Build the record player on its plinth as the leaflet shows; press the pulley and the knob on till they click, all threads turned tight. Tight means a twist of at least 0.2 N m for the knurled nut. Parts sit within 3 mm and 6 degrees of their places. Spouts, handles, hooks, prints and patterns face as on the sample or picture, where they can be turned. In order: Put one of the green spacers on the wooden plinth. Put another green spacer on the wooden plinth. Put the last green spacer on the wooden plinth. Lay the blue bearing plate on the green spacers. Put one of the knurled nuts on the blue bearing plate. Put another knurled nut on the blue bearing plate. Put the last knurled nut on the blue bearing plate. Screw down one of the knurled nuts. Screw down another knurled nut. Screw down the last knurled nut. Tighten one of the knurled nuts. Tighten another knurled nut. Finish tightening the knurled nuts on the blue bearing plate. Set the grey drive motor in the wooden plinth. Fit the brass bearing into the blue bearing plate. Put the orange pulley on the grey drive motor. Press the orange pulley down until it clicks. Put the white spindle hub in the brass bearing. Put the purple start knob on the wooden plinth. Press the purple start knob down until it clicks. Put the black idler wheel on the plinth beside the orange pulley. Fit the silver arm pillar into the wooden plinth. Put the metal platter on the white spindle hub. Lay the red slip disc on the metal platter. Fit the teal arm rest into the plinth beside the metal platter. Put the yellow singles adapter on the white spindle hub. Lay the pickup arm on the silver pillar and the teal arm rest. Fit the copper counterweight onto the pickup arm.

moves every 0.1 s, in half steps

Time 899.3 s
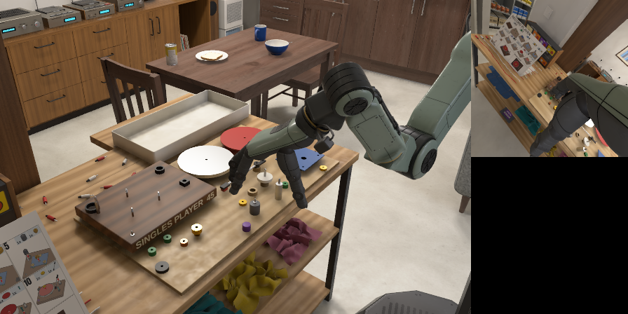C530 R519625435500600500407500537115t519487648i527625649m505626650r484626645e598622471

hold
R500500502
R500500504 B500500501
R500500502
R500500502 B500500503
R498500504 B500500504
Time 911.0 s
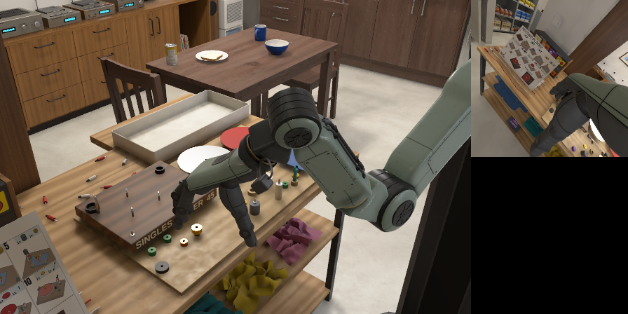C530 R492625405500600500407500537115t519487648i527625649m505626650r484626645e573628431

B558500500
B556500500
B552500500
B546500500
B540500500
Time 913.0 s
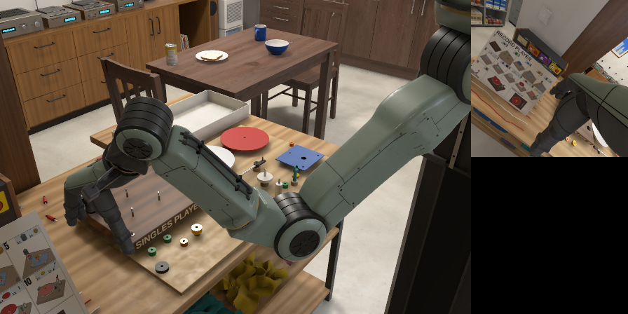C530 R443625409500600500419500558115t519487648i527625649m505626650r484626645e528628414

B515499442
B516499439
R500500502 B516499436
B517499435
B517499434
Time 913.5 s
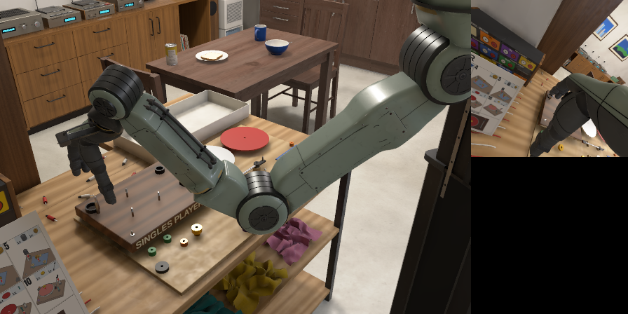C530 R430625448500600500435500576115t519487648i527625649m505626650r484626645e514628433

B517499433
B517499432
B517499432
B517499434
B517499436
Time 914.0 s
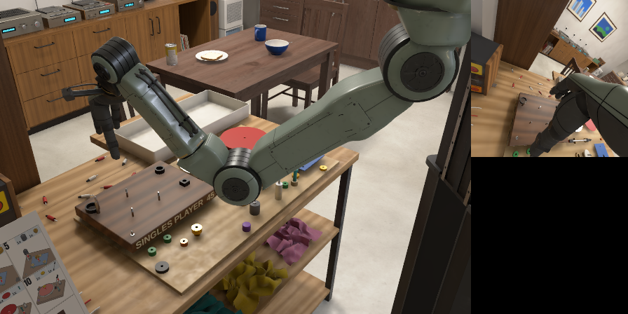C530 R427625492500600500457500590115t519487648i527625649m505626650r484626645e504628456

B516499438
B515499440
B514499443
B514499447
B513499451
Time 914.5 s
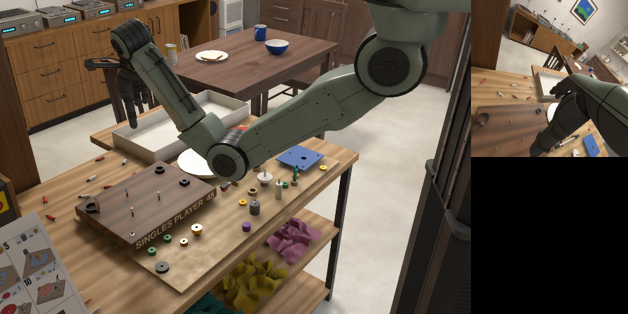C530 R434625530500600500479500598115t519487648i527625649m505626650r484626645e501628477

B511499456
B510499460
R500498498 B509499466
B507499471
B506499477
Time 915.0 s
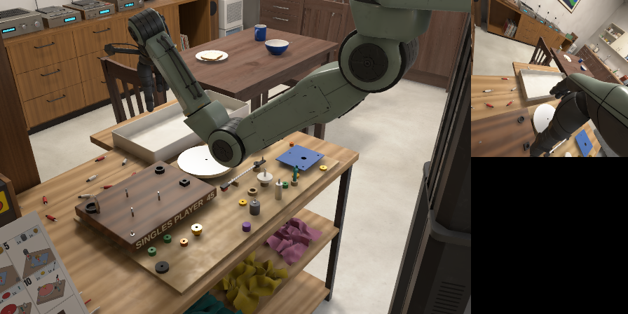C530 R443625553500600500493500600115t519487648i527625649m505626650r484626645e501627491

R500500498 B505499482
R500500496 B503499488
hold
R500498498
hold
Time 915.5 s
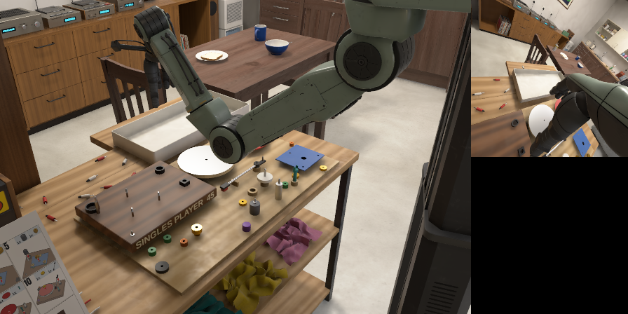C530 R445625558500600500497500600115t519487648i527625649m505626650r484626645e502628494

hold
hold
R500498500 B500500500
R500490500e500490500
R500476500e500476500
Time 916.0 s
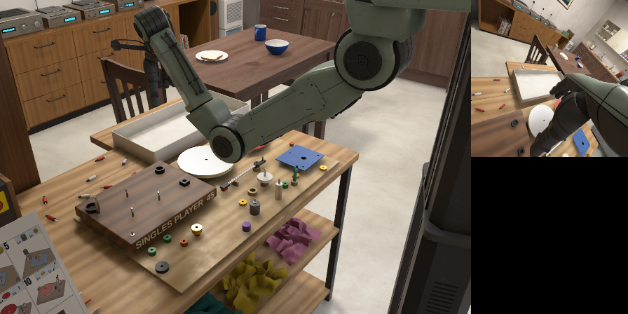C530 R445624558500600500497500600115t519487648i527625649m505626650r484626645e501627494

R500462500e500464500
R502452500e498456502
R500450500e498454502
R500454500e498456502
R500460498e500460500
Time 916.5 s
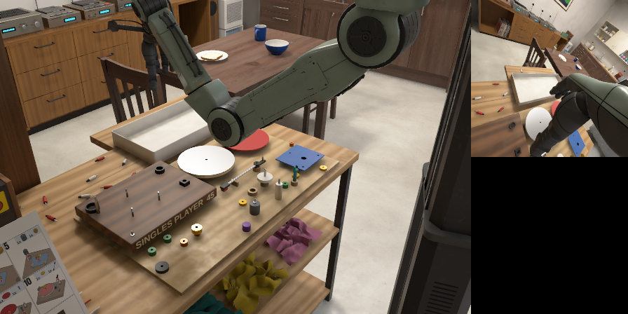C530 R445611558500600500497500600115t519487648i527625649m505626650r484626645e501615495

R500462500e500462500
R500462500e500462500
R500462500e500462500
R500462500e500462500
R500464500e500462500
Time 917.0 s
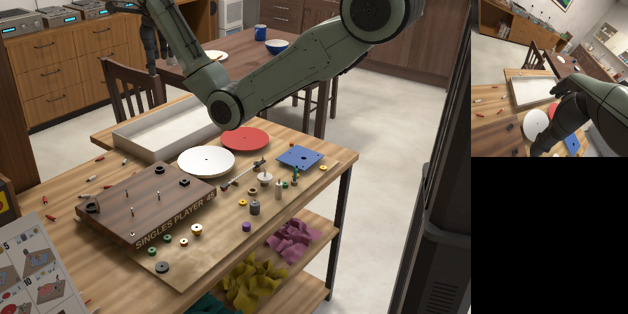C530 R445601558500600500497500600115t519487648i527625649m505626650r484626645e501604495

R500464500e502464498
R500472500e504468496
R500486500e504480496
hold
hold
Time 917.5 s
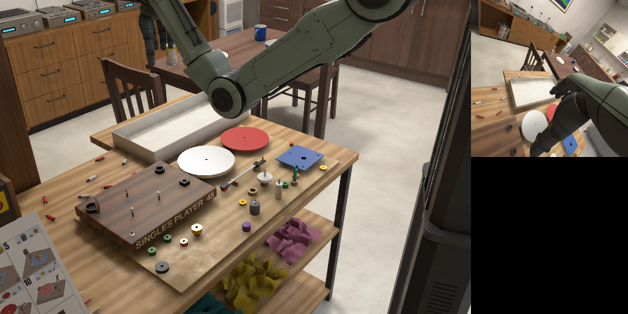C530 R445595558500600500497500600115t519487648i527625649m505626650r484626645e502597494

hold
hold
hold
hold
Ri501500500m501500500r500485501
Ri502500500m502500500r500454492
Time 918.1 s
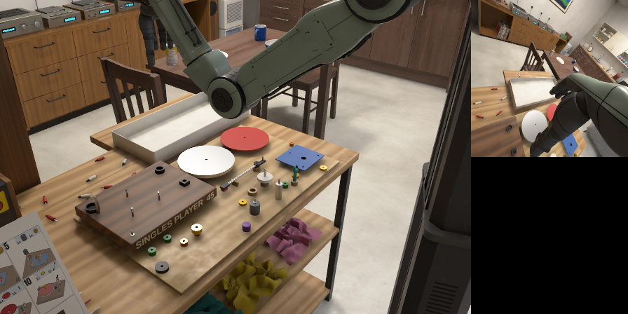C530 R445595558500600500497500600115t519487648i528625649m505626650r484622646e502597494

Ri503500500m502500500r502429461
Rm502500500r503443442
Rr503474451
Rr501495476
Rr500499492
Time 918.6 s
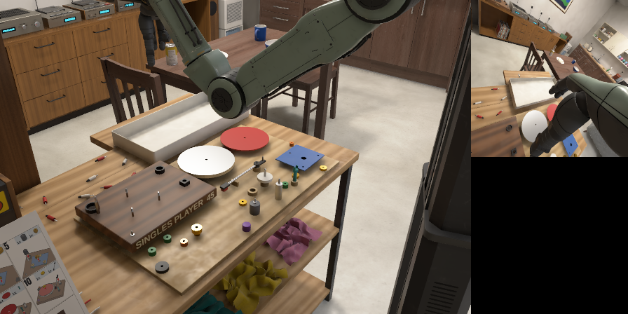C530 R445595558500600500497500600115t519487647i530625649m508626650r487548586e502597494

R500500498t500501500i500498501m500499500r500500494
R501518488t500504501i500493501m500496500
R502542476t500507501i500490501m500492500
R503564462500498500500t500509501i500490500m500490500
R502582450t500510500i500491499m500490500
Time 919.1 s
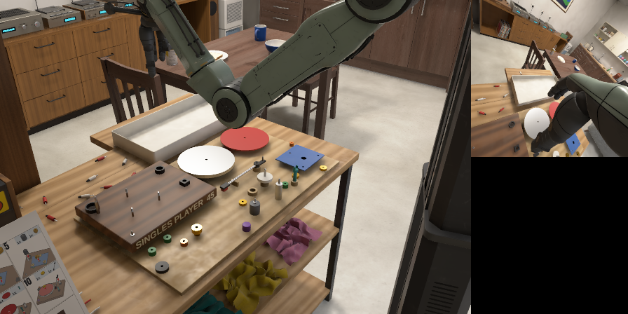C530 R446603554500600500496500600102t520495649i530614650m508618650r487548580e505603489

R502592446500498500500t500510500i500490500m500490500
R504592448500498500500t500510500i500490500m500490500
R504592448500498500500t500511500i500490500m500489500
R502590446t500511500i500489500m500489500
R502588442t500511500i500489500m500489500
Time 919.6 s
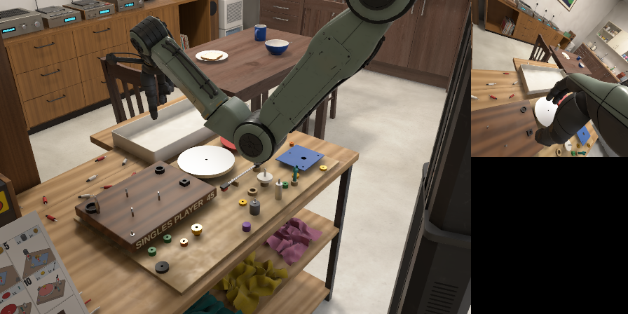C530 R446629539500600500495500600069t520511649i530598650m508601650r487548580e518617476

R503586436500504500500t500510500i500489500m500489500
R503582432500508500500t500510500i500489500m500489500
R501578428498510502500t500509500i500493500m500489500
R501572424498512502500t500509500i500495500m500495500
R502568420500516500500t500508500i500496500m500495500
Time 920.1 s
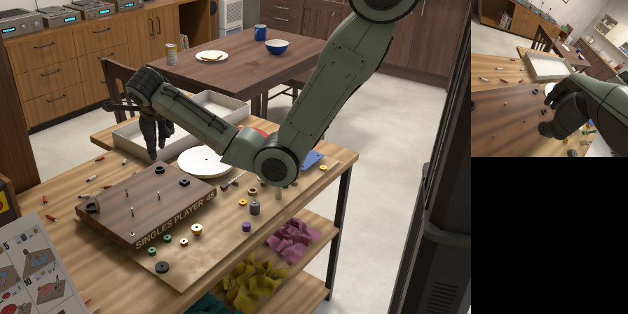C530 R447651519500600500503500600038t520526649i530583650m508584650r487548580e528624464

R500568416500518500500t500503500m500496500
R500566416498518500500m500499500
R500566416498518500500t500509498i500495499m500496499r500500498
R500564416498518500500t500502500i501500500m500499500r500501500
R500564418498520500500r500500501
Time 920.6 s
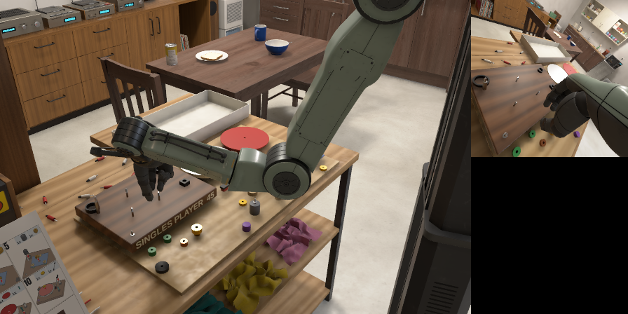C530 R447670496500600500520500598025t520535648i530578650m508580649r487548579e530626456

R500562422498522500500i500502500r500500501
R497556436498526500500
R495546456498530500500
R496534474498532500500
R495524488498534500500
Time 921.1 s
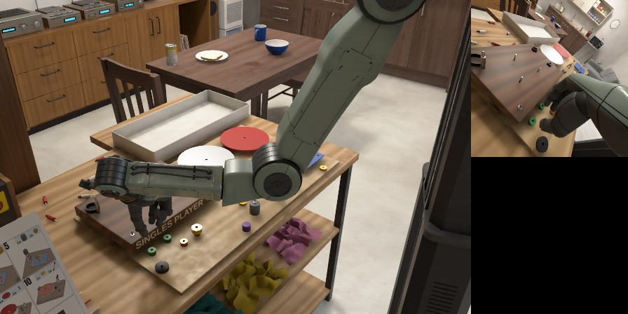C530 R447685480500600500546500589029t520532649i531580650m508580650r487548580e523623451

R494522494498534500500
R494524496498532500500
R496526496500528500500
R496528498500524500500
R498520500498514500500
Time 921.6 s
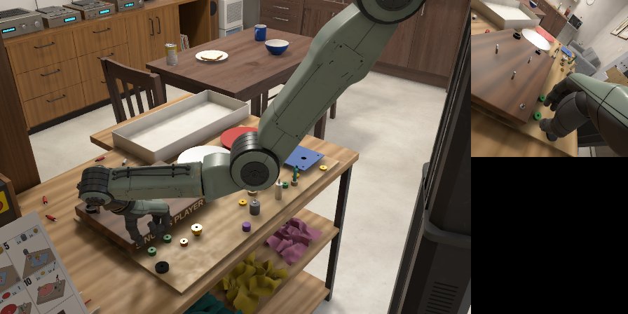C530 R446692479500600500569500572029t520532649i531580650m508580650r487548580e512617452

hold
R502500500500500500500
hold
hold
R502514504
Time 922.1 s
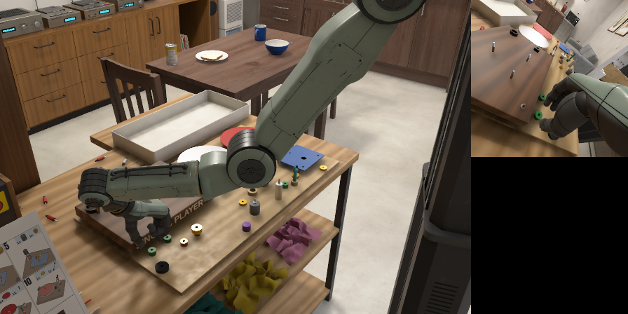C530 R446693479500600500571500571029t520532649i531580650m508580650r487548580e511616453

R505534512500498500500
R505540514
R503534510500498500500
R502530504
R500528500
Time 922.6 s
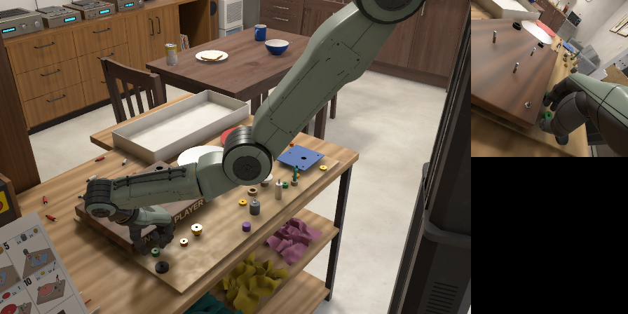C530 R447703481500600500570500572029t520532649i531580650m508580650r487548580e509615454

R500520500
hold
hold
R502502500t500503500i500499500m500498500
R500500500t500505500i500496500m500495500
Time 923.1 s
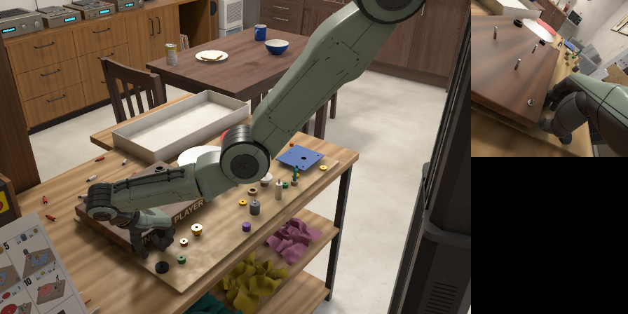C530 R447704481500600500570500572028t519532649i531580650m508580650r487548580e508614454

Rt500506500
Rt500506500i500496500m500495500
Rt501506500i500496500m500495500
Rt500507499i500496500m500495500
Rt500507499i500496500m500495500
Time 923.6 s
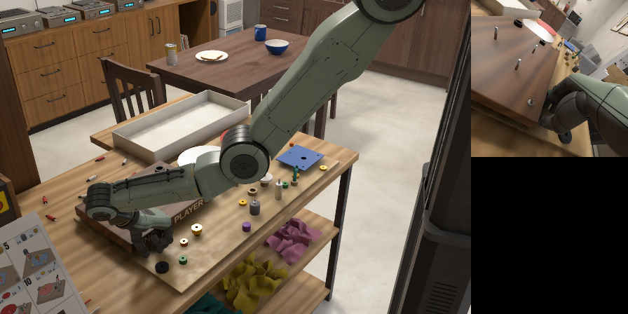C530 R446704481500600500570500572015t519538649i531573650m508572650r487548580e507614454

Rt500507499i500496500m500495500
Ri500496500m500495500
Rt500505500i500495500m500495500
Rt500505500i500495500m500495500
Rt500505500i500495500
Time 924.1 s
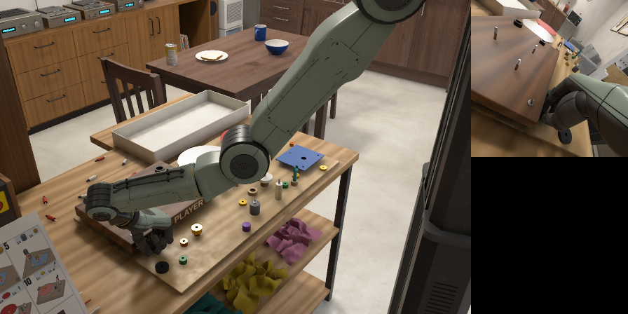C530 R446704481500600500570500572002t519544649i531566650m508564650r487548580e508614454

R504500500500498500500t500500499i500502500m500504500
R512490497500490500500t500495499i500507500m500509500
R521478493500482500500t500489500i500510500m500512500
R529472490500476500500t500489500i500511500m500512500
R537472489500470500500t500489500i500511500m500511500
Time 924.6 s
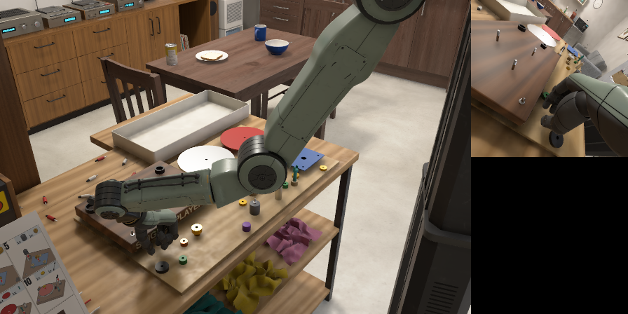C530 R451700480500600500560500580019t519537649i531575650m508575650r487548580e519621452

R541474487500466500500t500490500i500511500m500511500
R543476485500464500500t500491500i500509500m500509500
R551480482502456500500
R555484482502454500500
R547492485500462500500
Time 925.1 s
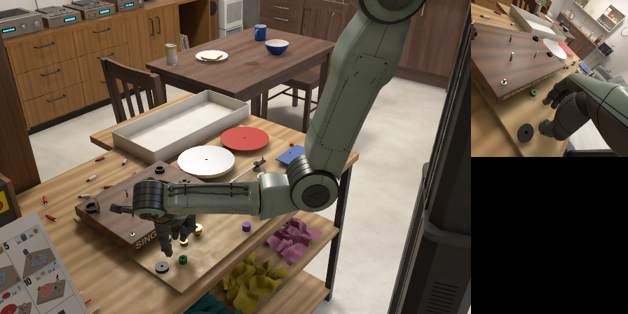C530 R464694476500600500527500596042t519525649i531587650m508587650r487548580e546630451

R533496490500474500500
R514500495500486500500
hold
hold
hold
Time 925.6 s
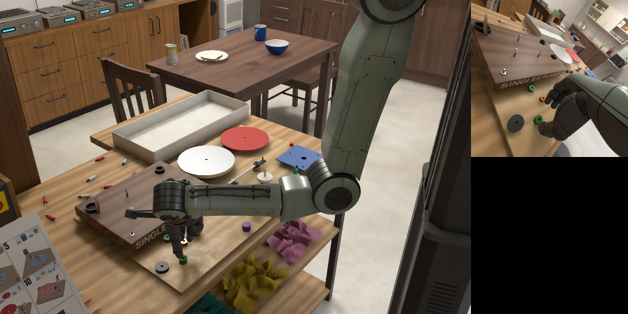C530 R468694474500600500514500599043t519525649i531587650m508587650r487548580e554631451

hold
hold
hold
hold
hold
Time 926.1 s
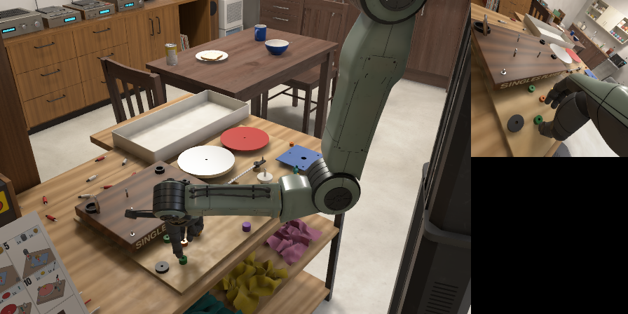C530 R468694474500600500514500599043t519525649i531587650m508587650r487548580e554631451

R500516496t500503500i500498500m500497500
R500532494t500505500i500495500m500495500
R498536494t500505500m500495500
R498532496t500504500i500495500m500495500
R500528498t500504500i500495500m500495500
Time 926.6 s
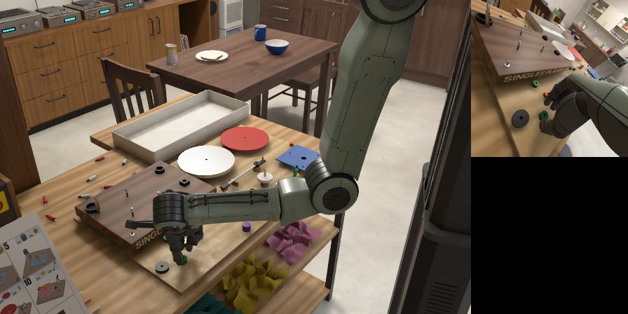C530 R468701473500600500514500599032t519530649i531582650m508582650r487548580e553631451

R502524498i500495500m500495500
R502514500t500504500i500495500m500495500
Rt500504500i500495500m500495500
Rt500504500i500495500m500495500
Rt500505500i500495500m500495500
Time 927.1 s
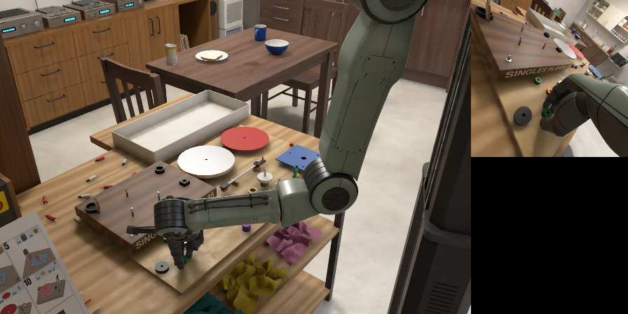C530 R468704473500600500514500599020t519535649i531574650m508574650r487548580e552631451

Rt500505500i500495500m500495500
R500502500t500506500i500495500m500495500
Rt500502500i500494500m500494500
Rt501506498i500498499m500498499
Rt501513496i499495498m500496497r500500497
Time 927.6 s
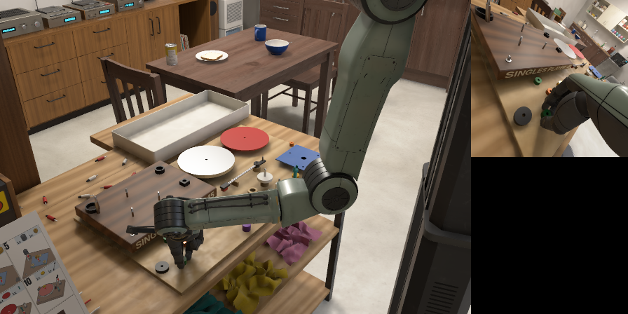C530 R468704473500600500514500599013t519536650i531568651m508568651r487548580e552631451

Rt502521494i498493497m500494496r500500496
R500498500t502522493i498491496m500492496
R500478502i498490496m499491496r500500497
R496452506r500500497
R482436521500498500500r500500497
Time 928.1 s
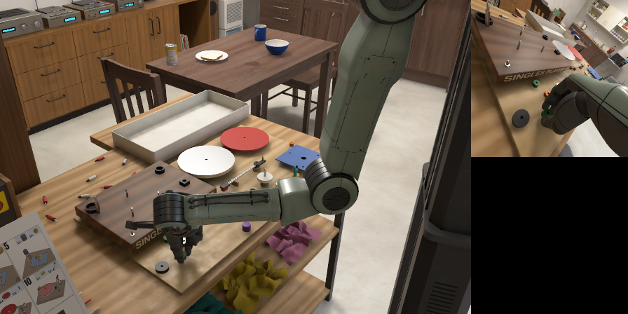C530 R468699474500600500514500599010t519539648i531569650m508568650r487548574e553631451

R469430538t503519494r500501497
R456434551500496498500r500501497
R448444560500494500500
R445460568502494500500r500501497
R443472572502494500500
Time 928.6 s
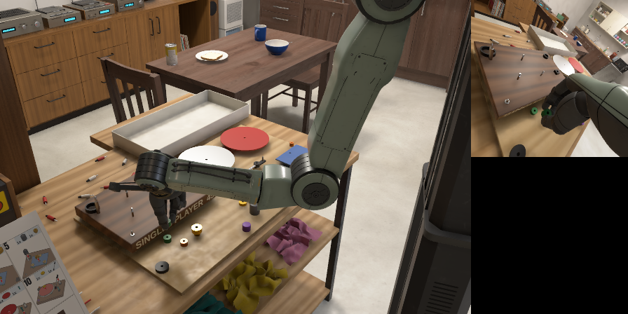C530 R456683488500600499510501600010t519539648i531569650m508568650r487550570e543629453

R439484572502494500500
R439494574502494500500r500502499
R439498574502494502500
R436500576500494502500
R436500576500492502500
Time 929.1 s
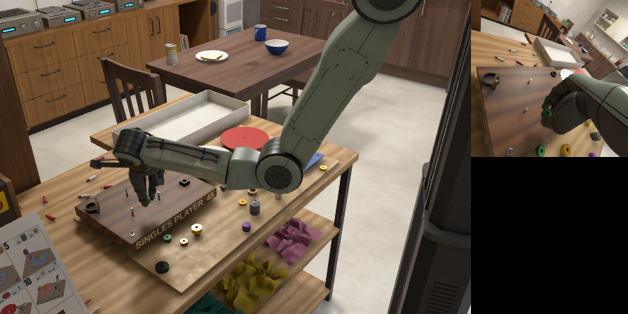C530 R438681509501600499504501600010t519539648i531569650m508568650r487552568e525623461

R439500574502492502500
R439500572502494502500
R441500568502494502500
R454500555
R467502538502496502500
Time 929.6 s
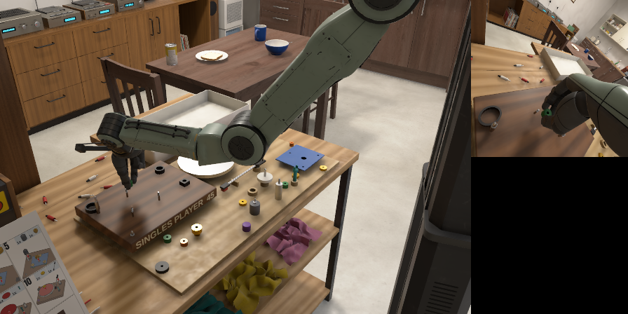C530 R423681528501600500498500600010t519539648i531569650m508568650r487552568e508612471

R483500519
R496500504500500500500
hold
hold
hold
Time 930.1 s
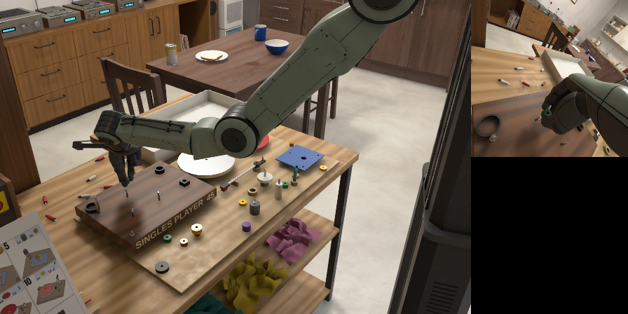C530 R420681530500600500497500600010t519539648i531569650m508568650r487552568e506610472

hold
R498514496
R498526494t504519494i497489496
R498526496
R498520500
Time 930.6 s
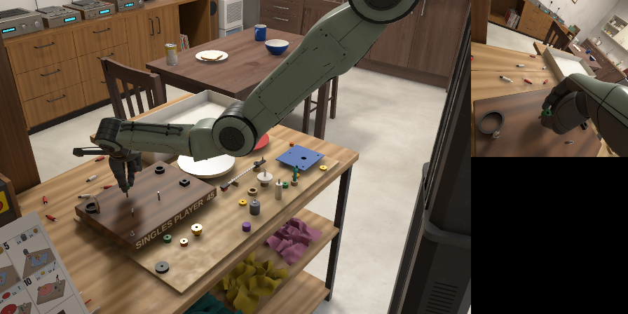C530 R420686530501600500497500600010t520539649i531569650m507568650r487552568e505609472

R500510500
hold
hold
R500500500
R500504500
